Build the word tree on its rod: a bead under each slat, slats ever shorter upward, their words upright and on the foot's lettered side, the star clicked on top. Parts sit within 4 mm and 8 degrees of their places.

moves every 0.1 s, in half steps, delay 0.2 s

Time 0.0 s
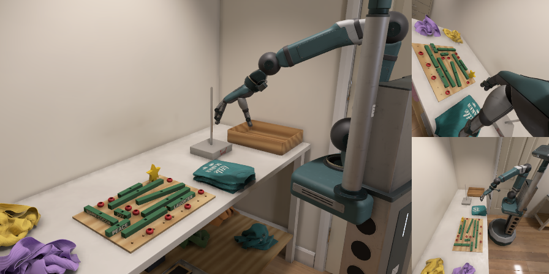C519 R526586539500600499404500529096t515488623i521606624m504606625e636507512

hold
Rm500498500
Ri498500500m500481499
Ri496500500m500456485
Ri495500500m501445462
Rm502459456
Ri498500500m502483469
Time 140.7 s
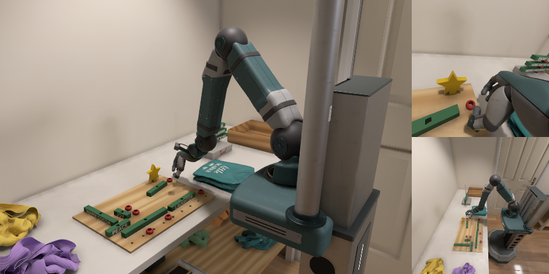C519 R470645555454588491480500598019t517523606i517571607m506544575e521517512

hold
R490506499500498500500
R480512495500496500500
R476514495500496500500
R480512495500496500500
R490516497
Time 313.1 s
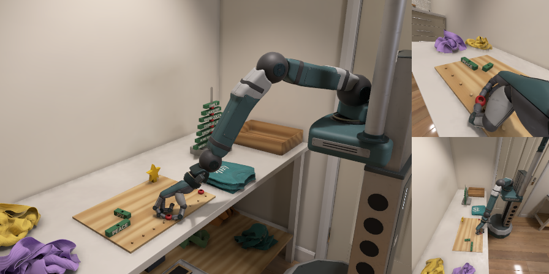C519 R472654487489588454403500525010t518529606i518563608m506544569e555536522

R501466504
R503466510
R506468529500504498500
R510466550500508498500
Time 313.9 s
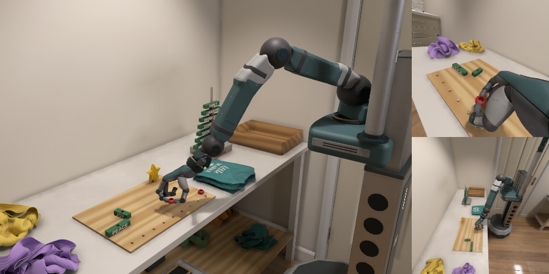C519 R474642497487588455405501530010t518529606i518563608m506544568e558524527

R523446598501518496500m500500499
R525444598500518498500t500502500i501496499
R525446598500518500500i501496498m500500498
R525444598500518500500m500501498
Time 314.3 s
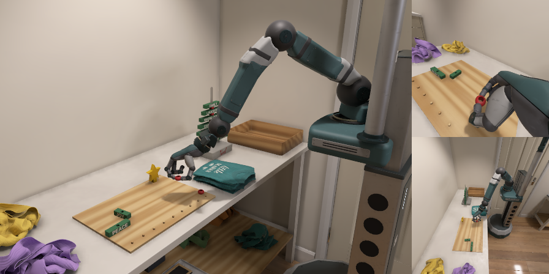C519 R479629519482588457410503543010t518529606i518563608m506544568e565508540

R525444598500518498500m500501498
R525444598500518498500
R527444598500518500500t499502498m500500499
R527442598502518502500
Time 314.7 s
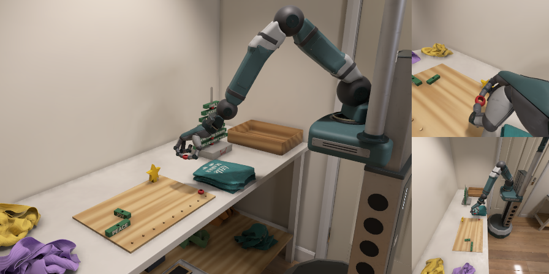C519 R484618539477588459416503554010t518529607i518562607m506545566e574498548

R528442596502518502500
R528444596502520502500
R530444597502520502500
R530444597502520502500
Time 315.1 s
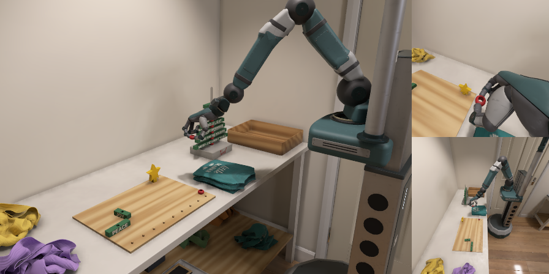C519 R490605558470588463424501565010t518529606i518563608m506545565e584490555

R530442597502520502500
R530442597502520502500
R531444599502520502500
R531446599504520503500
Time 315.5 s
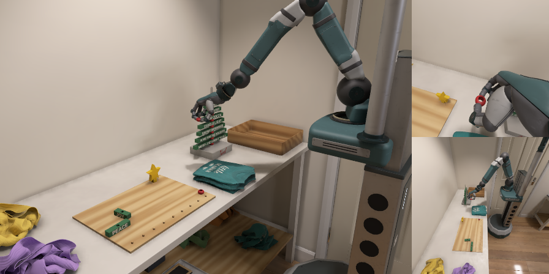C519 R496594578463587468434499575010t518529606i518563608m506545565e595484559

R531448601504520503500
R531450601504520503500
R531454603502520502500
R530456605502520502500
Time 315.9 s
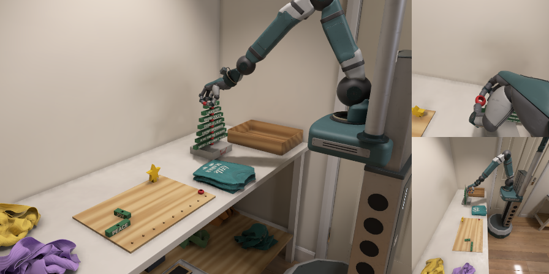C519 R501584595458587474444497583010t518529606i518563608m506545565e602481561

R528464607500520500500
R526470608500520498500
R523478604499518496500
R518488593497516496500
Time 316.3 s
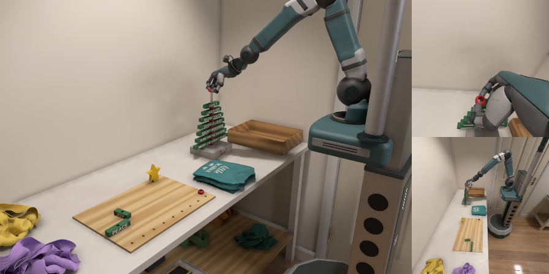C519 R507574619454587482458496591010t518529606i518563608m506545565e607480565

R513496570497512496500
R508500547498508498500t500501499i500496499
R505500525498504498500i500497499m500500501
Rm500499502
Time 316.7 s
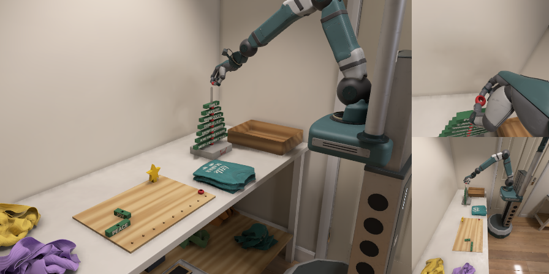C519 R510572636455588485468500595010t518529606i518563608m506545565e605482570

R503500504
R502500502502500500500m500500502
hold
hold
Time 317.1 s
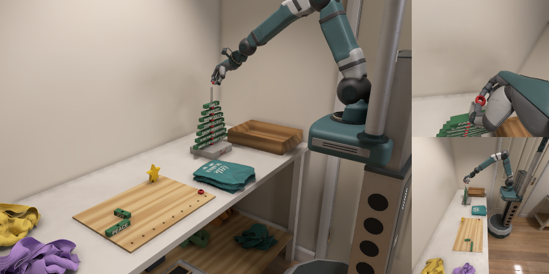C519 R511572638455588485469500595009t518529606i518563608m506544567e605482570

hold
R492502497500500500500
R482504496500498500500
R480506495
R484506496500498500500
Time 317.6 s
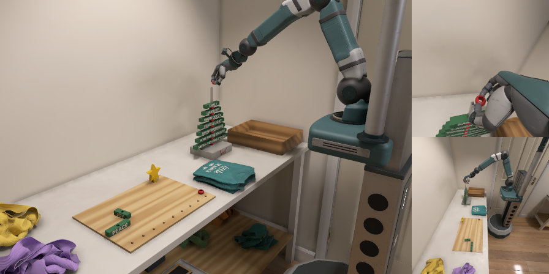C519 R510572638455588485468500595010t518529606i518563608m506544568e605482570

R492506497
R498510498
R500514500
R500514500
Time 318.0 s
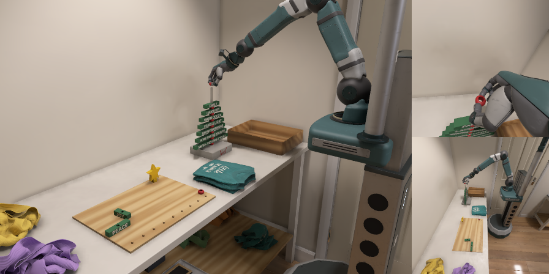C519 R507573637455588484467500594010t518529606i518563608m506544568e602484571

R500516500
R500518500
R500522500
R500526500
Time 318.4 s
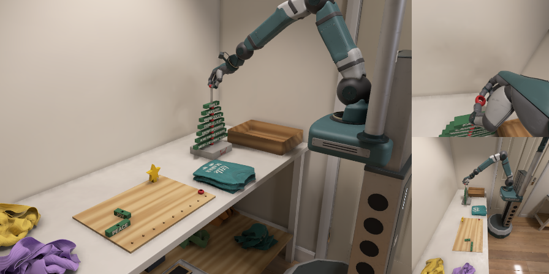C519 R507576637455588484467500594010t518529606i518563608m506544568e602484572

R500540500
R500550500
R500552502
R500548500
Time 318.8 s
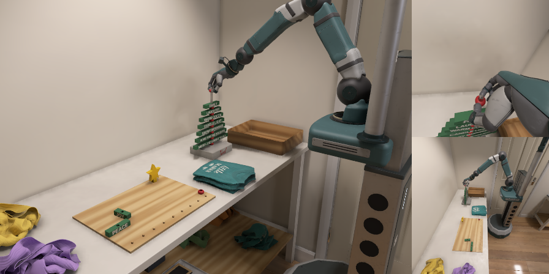C519 R507582637455588484467500594010t518529606i518563608m506544568e599486574

R502536500
R500524500
R500512500
R500504500
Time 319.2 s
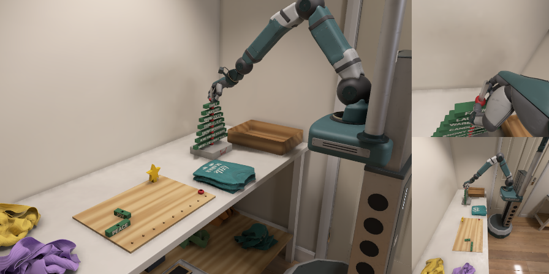C519 R507592637455588484467500594010t518529606i518563608m506544568e595489578

hold
hold
Rt500500501i500498501
Rt500494509i498507511m500499501
Rt498481516i496524517m500499503
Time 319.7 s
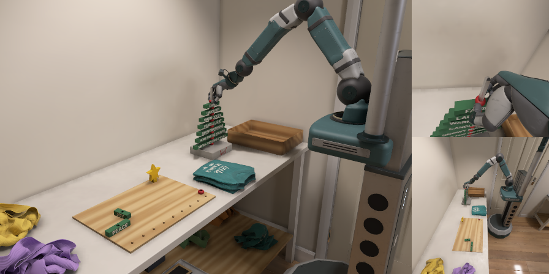C519 R507593637455588484467500594010t518529606i518563608m506544568e595490578

Rt496470516i496534514m500500505
Rt493465511i500530505m500500505
Rt498475502
R500498500t500487498i502508498m500500502
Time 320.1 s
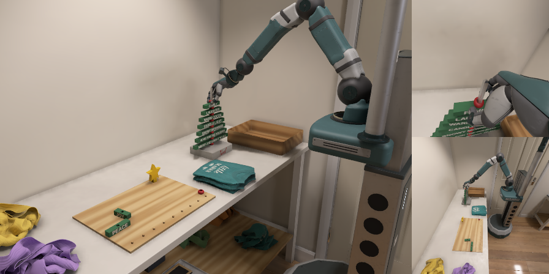C519 R507593637455588484467500594046t516507624i513593626m506543572e594490578

hold
R500500500i500503499
hold
hold
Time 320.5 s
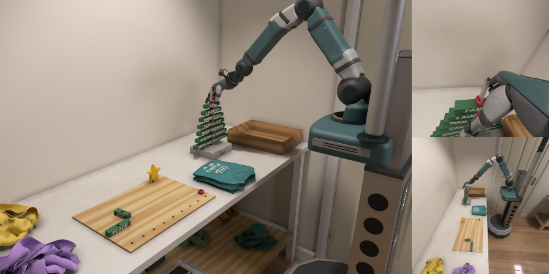C519 R507593637455588484467500594069t515488623i515601625m506543574e594490578

hold
hold
R511484506500502500500t500513502i500492502
R523464507502504500500t500517502i500489502
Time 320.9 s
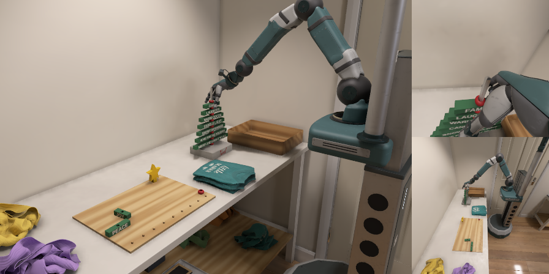C519 R507593637455588484467500594072t515488623i515606624m506543574e594490578

R522434501503502504500i500487501
R508410489507498507500t500510500i500489500
R484406468507492509500t500509499i500490499
R463418445507488509500t500511500i500489500
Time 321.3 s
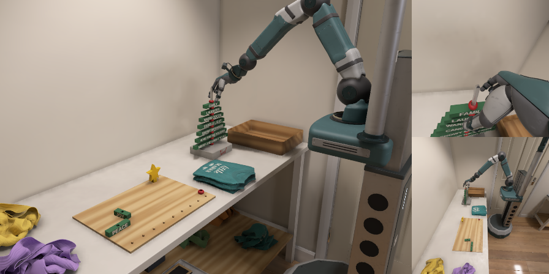C519 R510581637453587487468496595047t515505625i515590626m506543574e602484573

R447444424505484509500t500511500i500488500
R441468409503480508500t500510500i500488500
R441494399501480508500t500509500i500490500
R443510396499480508500t500502500i500495500
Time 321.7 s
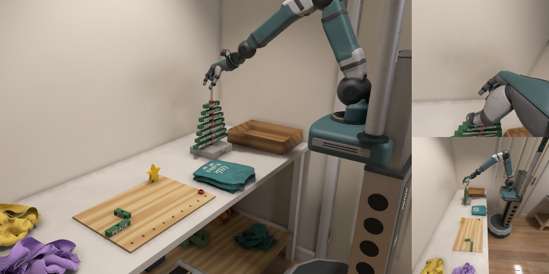C519 R502569625449585486460491591029t515516625i515578626m506543574e605481566

R445524396497480506500t500503500i500497500
R447534394497480504500t500502499i500497499
R453544395496482503500t501507499i501493499m500500497
R455548395496482503500t500502500i500498500m500500499
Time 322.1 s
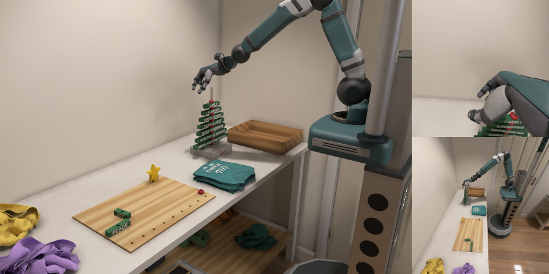C519 R491571604448583479448489585020t515522625i515571625m506543574e602481562

R459552398496482501500t500505499i500496499m500500498
R459552400496484501500t500498500i499503500m500500502
R461556400494484501500
R463558400494484501500
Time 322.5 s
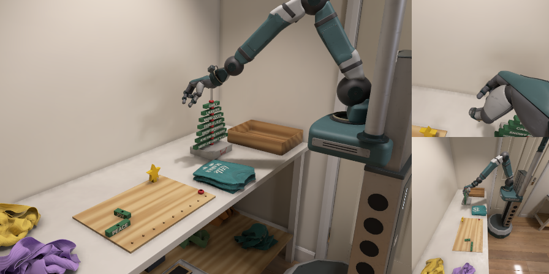C519 R481583581450581469437490577013t515527624i516566624m506543573e591486559

R463558402494484499500i500501501
R463558402496484499500
R465560402496486499500
R467560403494486499500
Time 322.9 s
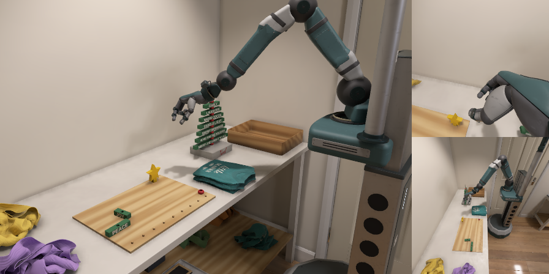C519 R473595561455580461429493570017t515524624i515570626m506543574e580493555

R467560403494486499500
R465560402496486499500
R465560402496486501500
R464560404494488501500
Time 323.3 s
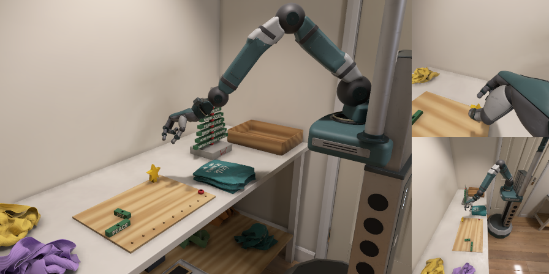C519 R467606543459580455423496563017t515524624i515570626m506543574e572500550

R464558404494488499500
R462558404496488499500
R462556404496488499500
R460556404496490499500
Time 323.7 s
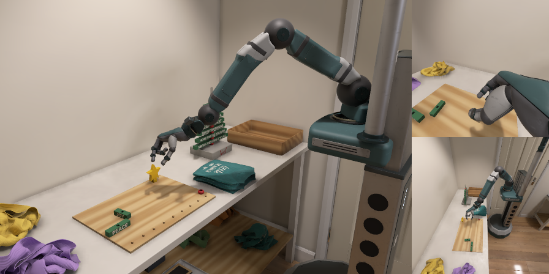C519 R460618523464578449417498556017t515524624i515570626m506543574e562511542

R458554404496490501500
R458552404496490501500
R456548403496490501500
R454544405496492503500
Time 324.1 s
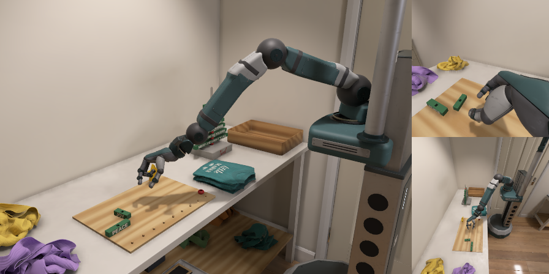C519 R450632500469577444412500548017t515524624i515570626m506543574e554531531

R453538413496492503500
R456532423496494503500
R465522443496496503500
R476514465497498504500
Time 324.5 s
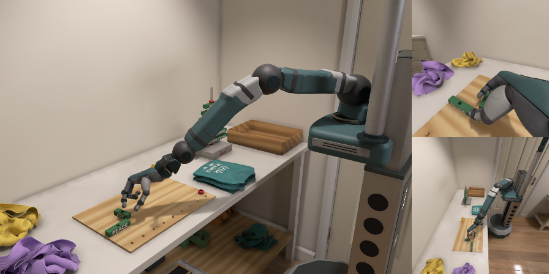C519 R441640481472575440409501542017t515524624i515570626m506543574e551551523

R488504484
hold
hold
R500500502
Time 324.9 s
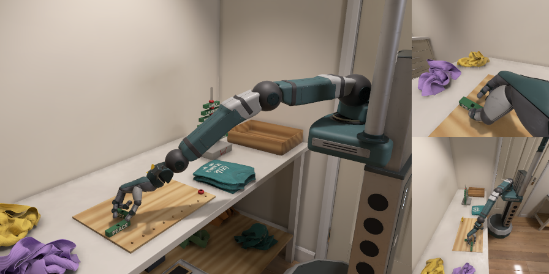C519 R438642476472574438409500541017t515524624i515570626m506543574e551559521

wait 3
R500508502
R500516502
R500520502
R500520500
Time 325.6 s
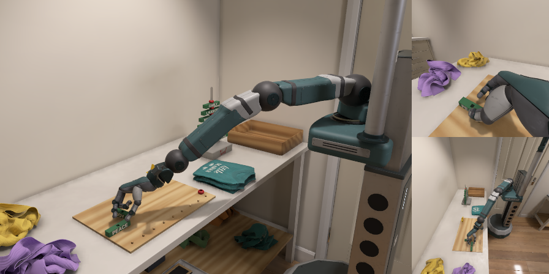C519 R438643476472574438409500541017t515524624i515570626m506543574e551561522

R500520500
R500518500
R500514502
R500510502
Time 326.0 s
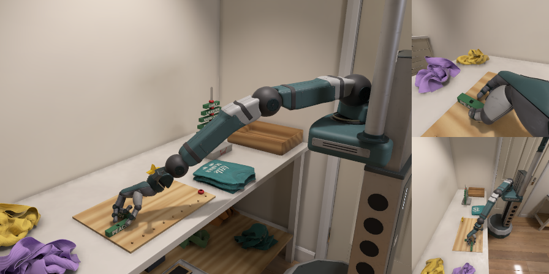C519 R438647476472574438409500541017t515524624i515570626m506543574e551565522

hold
hold
hold
Rt500504501i500494500
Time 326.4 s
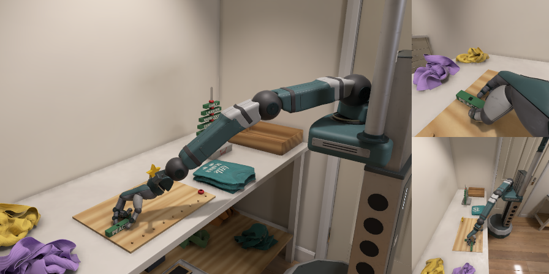C519 R437649477472574438409500541017t515524624i515570626m506543574e551567522

hold
Rt500505500i500493499
Rt499506500i500493500
Rt499506500
Rt500502499i500499499
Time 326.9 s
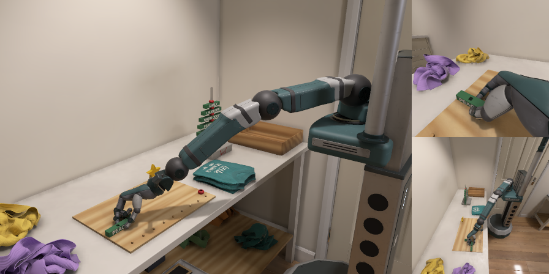C519 R437649477472574438409500541009t516529625i515562626m506543574e551567522

Rt500505498i501495498m500500499
Rt501509497i502491497m500500497
Rt501510497i502490497
Rt501511497i502489497m500500497
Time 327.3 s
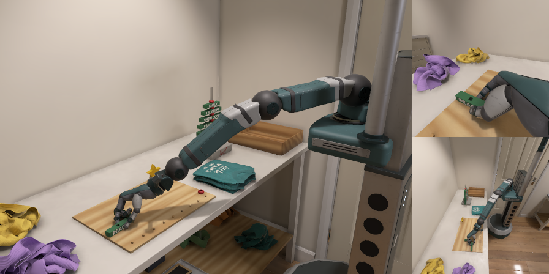C519 R437649477472574438409500541008t515530624i516561625m506544573e551567522

Rt500507498i500493498m500500497
Rt500504499i500495498m500500497
Rm500500497
R502492500t501508498i501492498m500500497
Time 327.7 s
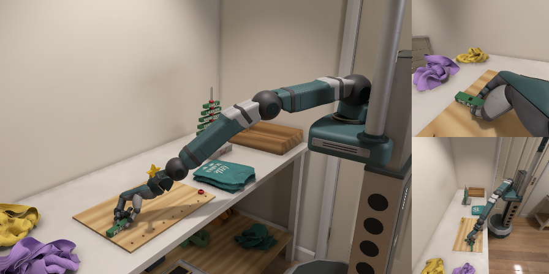C519 R437649477472574438409500541007t515530624i515561625m506544569e551567522

R502478500t501509498m500500497
R504468501m500500497
R508468503i501491497m500500497
R521476511500500502500
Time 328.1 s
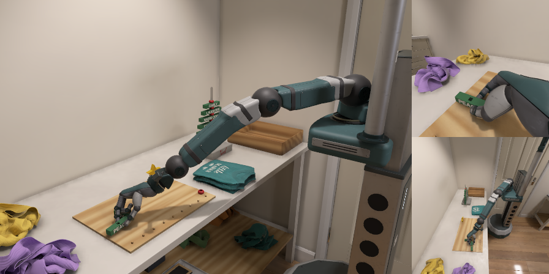C519 R438645477472574438409500541007t515531624i515561626m507544566e551562522

R537484523501500504500m500501498
R546494530
R548504533500502498500t502511497i502490497
R537514525499504494500t502513496i502488496
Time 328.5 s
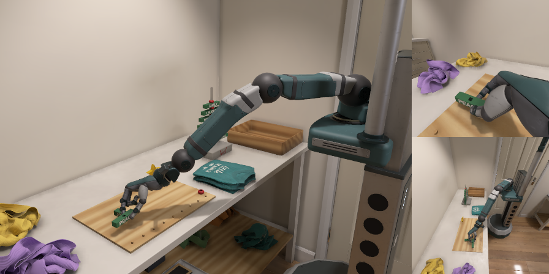C519 R444642481470573439409497542008t515530624i515561625m507545563e552549523

R519524511t502514496i502486495
R504530503t502512497i502488496
R500530500t501508498i501492497
R498518500506496497500
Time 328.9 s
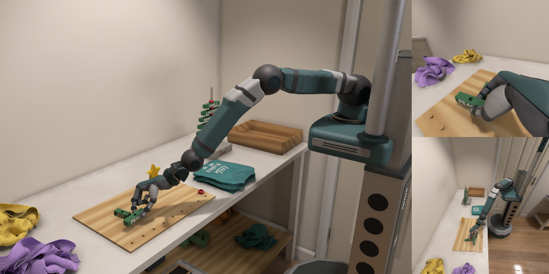C519 R449645484471574439410500543007t515531624i515561625m507545563e552546524

R498506498517488494500i501492498
R496498497525482491500
R496496497530478490500
R497496496530476490500
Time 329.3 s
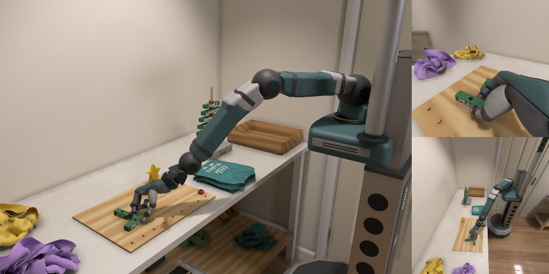C519 R449649484476579444408499538008t516531624i515561625m507545563e551550523

R497496496529474492500t501509498i502490497
R497496496529474492500t501508498i502491497
R499498496527472494500i501491497
R499498496527472495500
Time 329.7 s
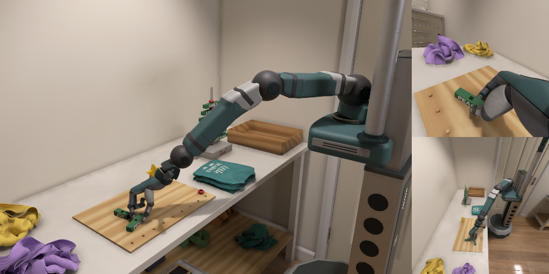C519 R449649484492592461402500519007t516531624i516561625m507545563e551552523

R499498496526470499500
R499498496524470501500
R501500494524470501500
R499500494524470501500
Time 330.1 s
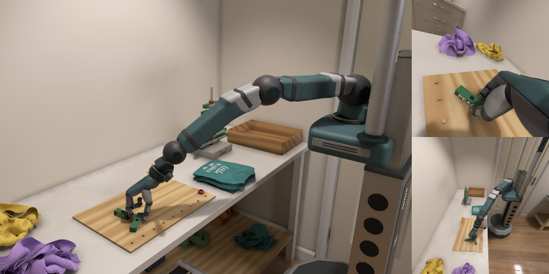C519 R449649484499597476400499500008t516530624i515561625m507545563e551554522

R499498496524468503500
R501500496522470505500
R501498496520472505500
R502500498514480504500
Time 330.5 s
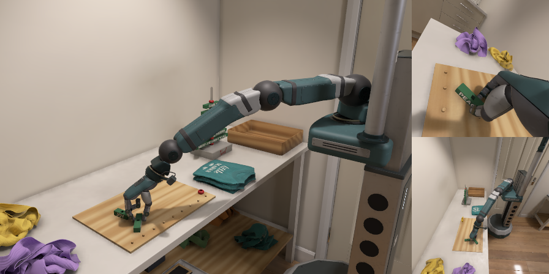C519 R448649483501600493402500478008t516530624i515561625m507545563e551559521

R500500500506490503500
hold
hold
R500500500500500500500
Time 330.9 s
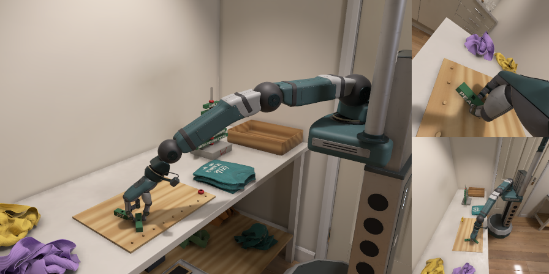C519 R449649483499600502406500467008t516530624i515561625m507545563e552560521

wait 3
R500486500
R502472500
R501464504
R505464511
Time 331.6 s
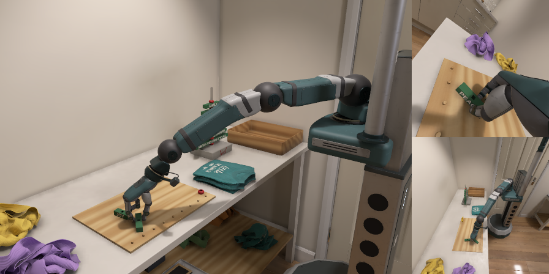C519 R448647483499600501406500467008t516530624i515561625m507545563e552557521

R508466527501504496500
R518468547501506494500
R525462568501510494500t499508498
R531456583501512494500t500510497i502490497
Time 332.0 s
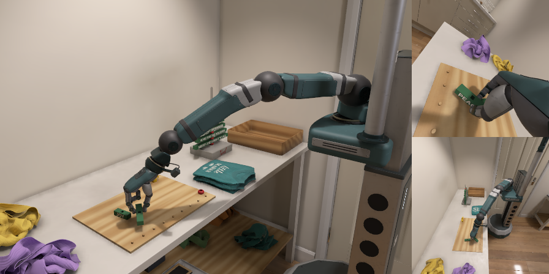C519 R449641485500600502405500468008t516530624i515561625m507545563e552550522

R536450592501512494500t500512497i502488496
R538450596501512494500t501514496i503486495
R535448598501514494500t501516495i502484494
R535450598501514492500t502518495i503483494
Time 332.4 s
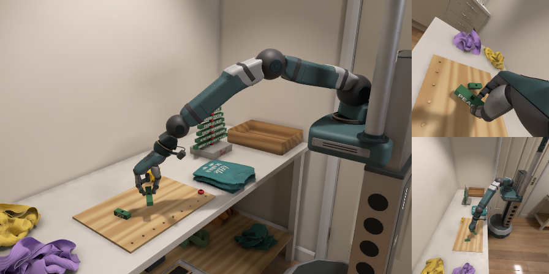C519 R457631504504600502403504476007t515531624i516561625m507545563e555527531

R538450596501516494500t502519494i503482493
R538450596501516494500
R537448598501516496500t502518494
R537448598501516496500
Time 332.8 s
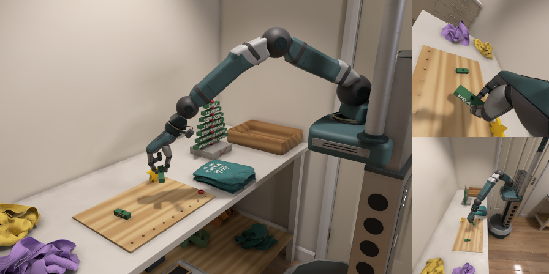C519 R465621523507600501401507487006t515531624i517560625m507545563e562513539

R539446598501516496500
R539446598500518498500
R539448598500518498500
R539448598500518498500
